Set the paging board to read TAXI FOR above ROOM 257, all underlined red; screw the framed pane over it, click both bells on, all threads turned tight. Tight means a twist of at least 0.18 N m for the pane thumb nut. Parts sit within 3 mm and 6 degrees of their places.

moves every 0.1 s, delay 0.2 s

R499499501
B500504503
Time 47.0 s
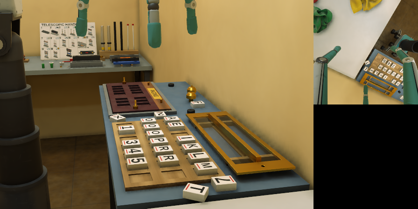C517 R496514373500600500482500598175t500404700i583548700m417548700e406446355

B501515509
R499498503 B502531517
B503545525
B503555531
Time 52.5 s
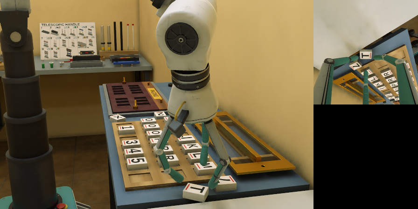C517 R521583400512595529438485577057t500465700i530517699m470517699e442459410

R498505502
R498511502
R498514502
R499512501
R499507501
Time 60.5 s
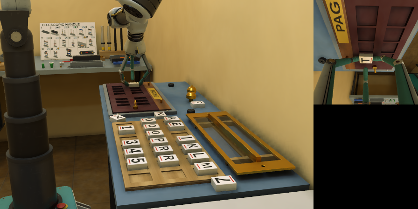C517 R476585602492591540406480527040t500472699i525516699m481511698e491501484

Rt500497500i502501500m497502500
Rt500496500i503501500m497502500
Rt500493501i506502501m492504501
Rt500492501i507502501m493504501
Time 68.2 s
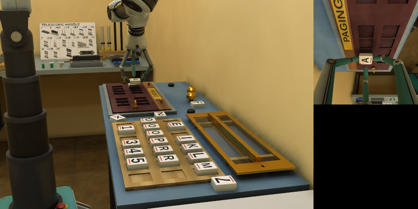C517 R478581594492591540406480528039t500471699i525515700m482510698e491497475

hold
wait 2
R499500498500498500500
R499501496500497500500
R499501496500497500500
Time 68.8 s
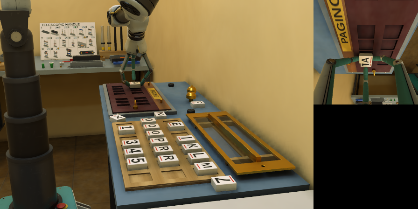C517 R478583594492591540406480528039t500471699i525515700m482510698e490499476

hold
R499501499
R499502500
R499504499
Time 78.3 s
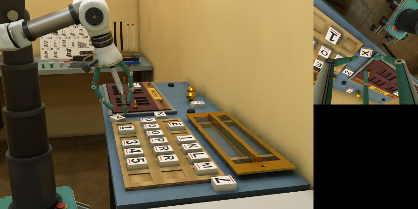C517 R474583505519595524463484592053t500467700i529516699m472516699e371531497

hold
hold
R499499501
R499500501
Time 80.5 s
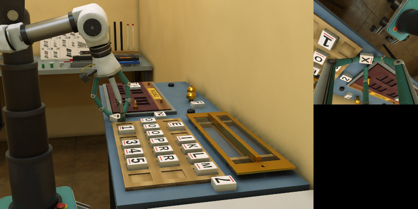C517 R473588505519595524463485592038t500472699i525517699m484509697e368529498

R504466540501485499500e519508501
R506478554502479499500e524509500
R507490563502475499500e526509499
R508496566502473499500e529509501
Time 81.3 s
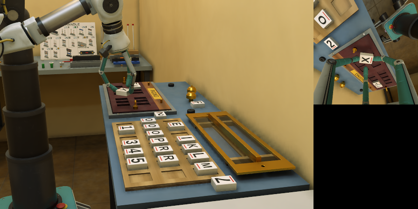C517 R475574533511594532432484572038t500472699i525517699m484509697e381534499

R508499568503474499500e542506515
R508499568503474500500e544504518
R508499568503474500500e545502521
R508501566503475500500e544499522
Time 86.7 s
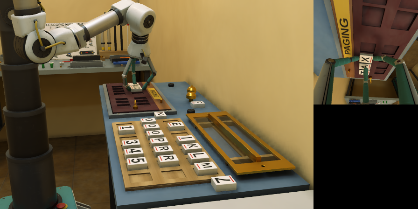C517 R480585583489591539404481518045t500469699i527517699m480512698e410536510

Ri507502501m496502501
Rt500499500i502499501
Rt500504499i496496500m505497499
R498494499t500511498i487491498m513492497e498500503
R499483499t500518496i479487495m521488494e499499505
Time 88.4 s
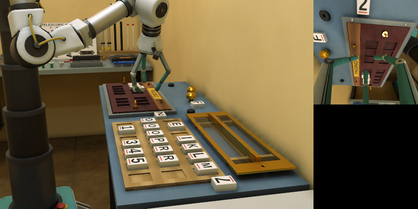C517 R493576542492593536404483522057t500465699i530518699m470517699e420533476

R519498434499502500500e501483463
R519498433498502500500e501484468
R519498433e502484471
R518498433498501499500e503483472
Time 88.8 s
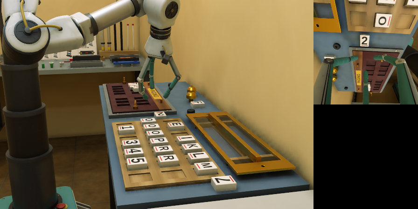C517 R500576519492593535405483524057t500465699i530518699m470517699e423525457

R518498433498501499500e504482473
R519498433498502499500e506482475
R519498433498502500500e508481477
R519499432498502500500e510481479
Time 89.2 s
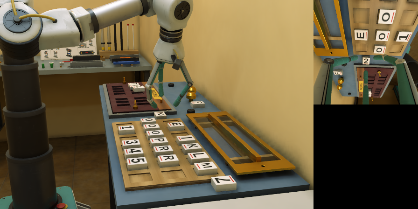C517 R507576496493594533405484526057t500465699i530518699m470517699e424520447

R518500434498502500500e512481481
R517503437e513483483
R514508450498501500500e512487488
R508516468e509494495
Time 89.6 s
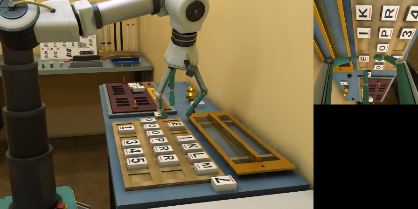C517 R515576473494594532406484529057t500465699i530518699m470517699e427514440

R503517486
R500511496
R499504499499500499500
hold
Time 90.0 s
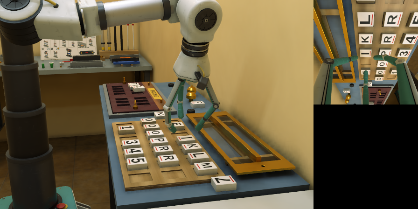C517 R519581460493595531406484530057t500465699i530518699m470517699e430511438

hold
R499498501
hold
hold
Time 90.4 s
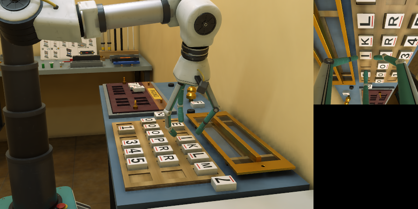C517 R519582459494595530406485530057t500465699i530518699m470517699e430511438

hold
R499498501
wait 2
R499504501
R499510501
R499513501
R499512501
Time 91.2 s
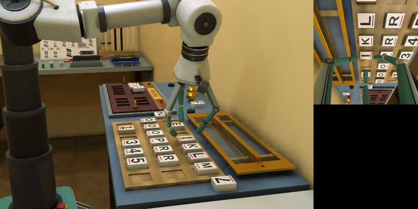C517 R519583460494595530406485530057t500465699i530518699m470517699e430511438

hold
R498503501
hold
Rt500502500i498499500m502499500
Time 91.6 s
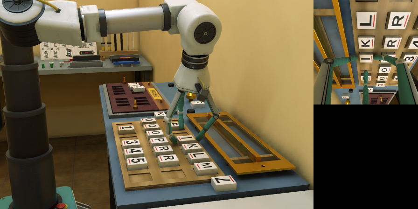C517 R519587460494595530406485530057t500465699i530518699m470517699e431512439

Rt500508500i493496500m507496500
Rt500511500i490494500m509494500
Rt500503499i495497499m504497499
Rt500503499i494495498m504498499
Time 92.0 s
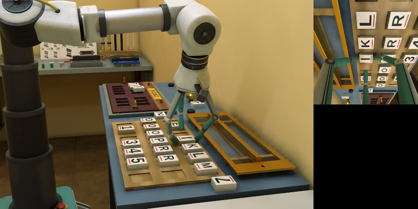C517 R519587460494595530406485530047t500470699i527516699m475515699e430512439

hold
R499497500t500507499i494494499m505497499
R499488501
R498476503
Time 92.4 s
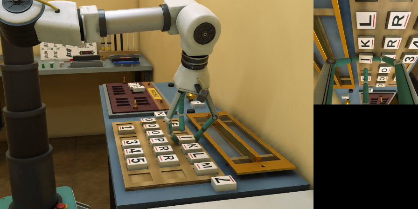C517 R519587460494595530406485530042t500471699i524516699m480512698e430512439

R494465515i494492498
R490461529501501500500e495501500
R485470546e493508508
R481482558502500501500e491514515
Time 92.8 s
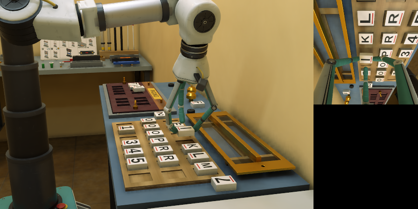C517 R518580462494595530406485530038t500472699i524516700m483510697e430511437

R479494565e491517519
R479497567502500501500e492518520
R479499568502500500500e493516519
R479498568502500500500e496508509
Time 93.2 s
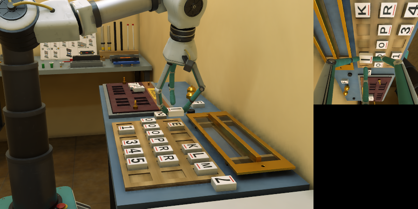C517 R513574478494595532406484530038t500472699i524516700m483510697e426515441

R478499568502500500500e498506508
R478499568e500508513
R478499568503500501500e499514522
R479498568i495491498e499516528
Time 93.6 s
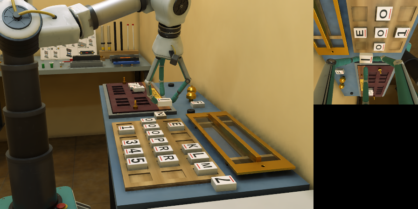C517 R505574503494594533406483530038t500472699i524516700m483510697e425519446

R479498568503500500500e499517531
R478499568503500500500e500517532
R478499568e500516534
R478499568502500500500e501515536
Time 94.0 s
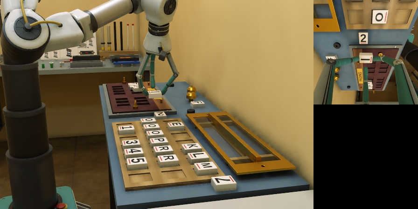C517 R498574526493593536406482529039t500472699i525515700m483510697e424524455

R479499568502500500500e501514538
R479499568502500500500e501513539
R478499567502500500500e501512540
R479500566502500500500e500510540
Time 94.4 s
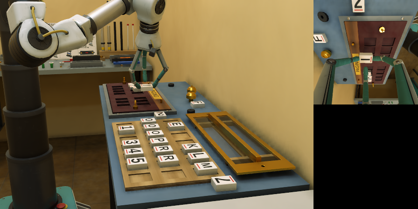C517 R490574549493592538406481529039t500472699i525515700m483510697e425530467

R481509557502500500500e497508534
R485519545e495506526
R490525527e493504513
R495523513501500500500e494502505
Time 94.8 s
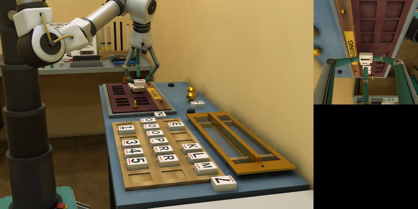C517 R484576570493592539406480529039t500472699i525515700m483510697e424534481

R498515504
hold
hold
hold
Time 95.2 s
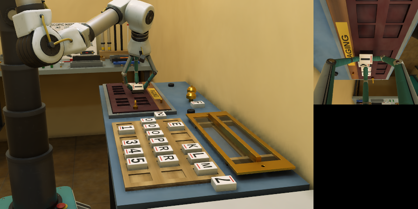C517 R482583575492591540406480529039t500472699i525515700m483510697e423535485

hold
hold
R499499500
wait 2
R498500502492500499500
R497501504484499497500
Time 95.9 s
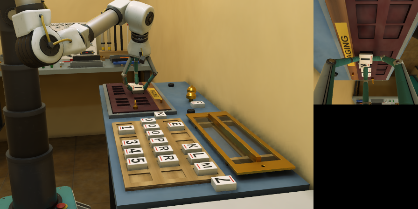C517 R482583575492591540406480528039t500472699i525515700m483510697e422535485

R497502506479499496500
R498502505478499496500
R498501504484500497500
R499500502491500498500
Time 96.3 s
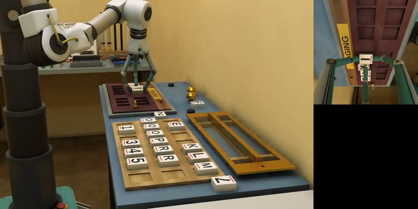C517 R482584575495597525406488530039t500472699i525515700m483510697e426534489

R499501500
R499502499
R499503499
R499504499
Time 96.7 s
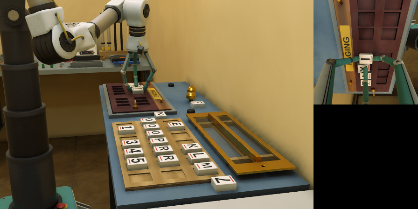C517 R482585575497599514405493531039t500472699i525515700m483510697e430534494

hold
hold
hold
R499499499
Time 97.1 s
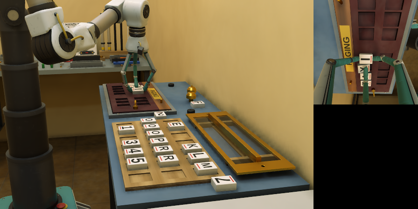C517 R482585575498599515405493531039t500472699i525515700m483510696e430534494

R499496499
R499495500
hold
hold
hold
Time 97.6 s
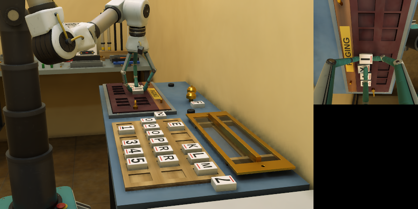C517 R482585574497599514405493531039t500472699i525515700m483510697e430534494

hold
R498500501
R498500502
R498501502
hold
R499501501
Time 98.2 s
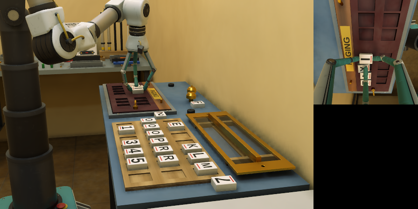C517 R482584575497599514405493531039t500472699i525515700m483510697e430534494

R499502500
R499503500
R499504499
hold
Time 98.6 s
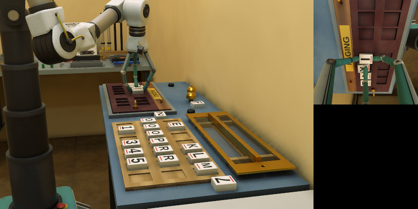C517 R482585575497599514405493531038t500472699i525515700m483510697e430534494

hold
hold
R499503498
Re497501500
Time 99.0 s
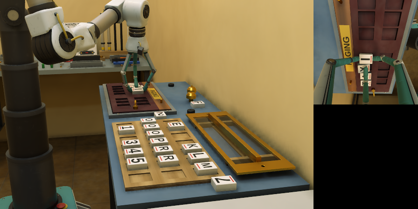C517 R482585575497599515405493531039t500472699i525515700m483510696e430534494

hold
hold
hold
Rt500504499i495494498m500500501
Rt500501500i498498500
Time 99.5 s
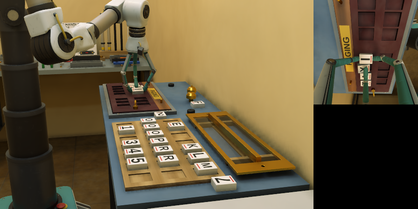C517 R482585575497599515405493531039t500472699i525515700m483510696e429534494

R499503499t500499500i501500500m499500500
Rt500499500i501501500m499501500
R499503499t500498500i502501500m498501501
Rt500498500i502501500m497501501
Rt500496500i504501500m493504502
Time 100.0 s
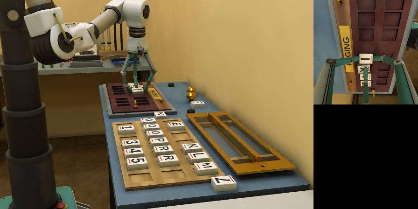C517 R482586575497599515405493531042t500470699i527516700m482511696e429534494

Ri503501500m489506503
Rm486508504
Rm485508505
Rm485507505
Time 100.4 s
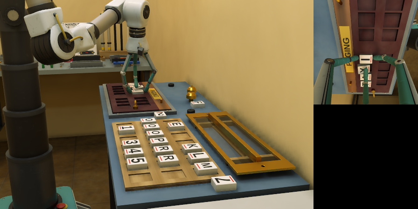C517 R482586574497599515405493531049t500466699i530518700m479512695e429534494

Rm487505505
R499500501m488504504
R499492501t500499500m490502503
R499483504500500500500m492500502
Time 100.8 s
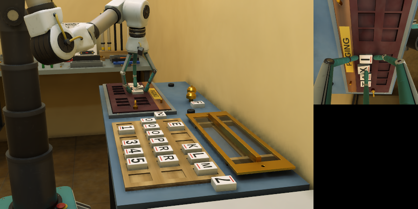C517 R482585574497599515405493531057t500466699i530518700m470520699e429534494

R499477515506500501500m500498500
R499478525512501502500m507497498
R498487526513501502500m509497498
R498497521511501502500m506498498
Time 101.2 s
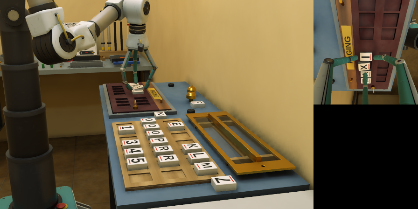C517 R482581576497599516405492531064t500465699i530518700m461521702e430534495

R499501513
hold
hold
R499500501501500500500
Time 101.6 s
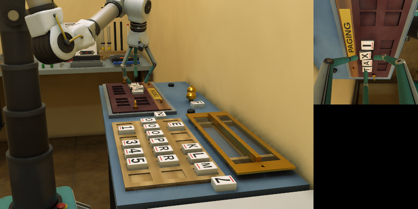C517 R482579584495596529406485530057t500465699i530518700m469518699e428534496

hold
hold
hold
R499499501e506498494
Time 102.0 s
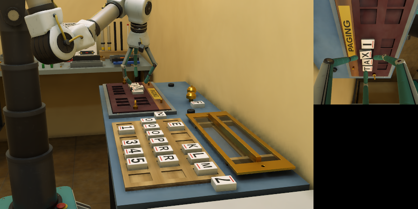C517 R482579585494595530406485530057t500465699i530518700m469518699e428534496

Re521493480
Re537486467
Re547480461
Re550475461
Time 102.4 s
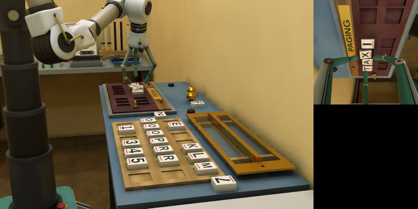C517 R482579585494595530406485530057t500465699i530518700m469518699e430534494

Re550472465
Re550468468
Re549466473
Re547463477
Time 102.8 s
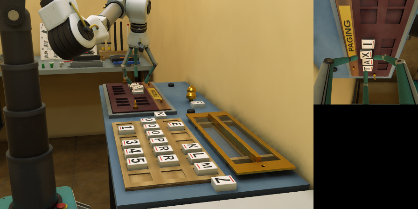C517 R482579585495595530406485530057t500465699i530518700m469518699e446527482

Re546461481
Re544459485
Re542458489
Re540457492
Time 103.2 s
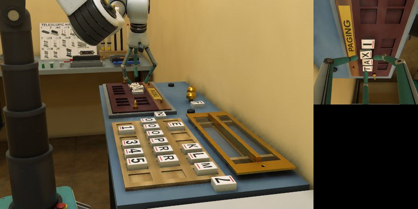C517 R482579585495595530406485530057t500465699i530518700m469518699e463515475

Re538456496
Re535457499
Re525468500
hold
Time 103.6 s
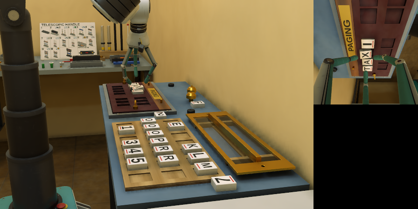C517 R482579585495595530406485530057t500465699i530518700m469518699e476501473

hold
R498499500
hold
hold
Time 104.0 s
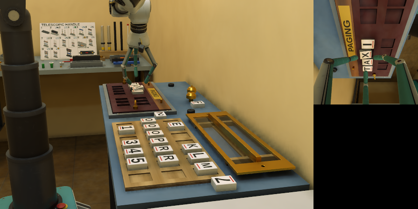C517 R482579585494595530406485530057t500465699i530518700m469518699e483493473

R499506501
R500512502
R500515502
R499513502
R497509501
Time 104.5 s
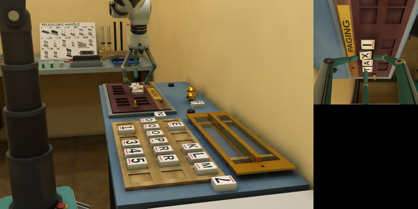C517 R482581585494595530406485530057t500465699i530518700m469518699e482494473

R494505500
R492502500
R492500499
R492500499
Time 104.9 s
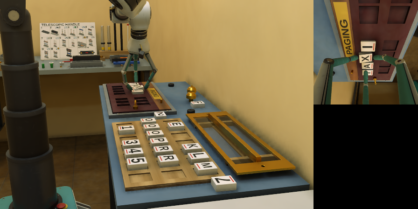C517 R481585585494595530406485530057t500465699i530518700m469518699e481496474

R493500499
hold
hold
R500500501
